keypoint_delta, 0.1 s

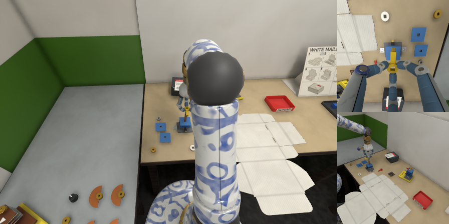R 89 536 527, 0 100 -1, -88 0 48, 21, tips 0 -19 147, 16 9 146, -16 10 146. Base. Head -15 47. Camera 690, 0 73 68, 100 0 0

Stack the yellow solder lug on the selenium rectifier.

R500501500488500507512500493t500506497i494497497m506497497
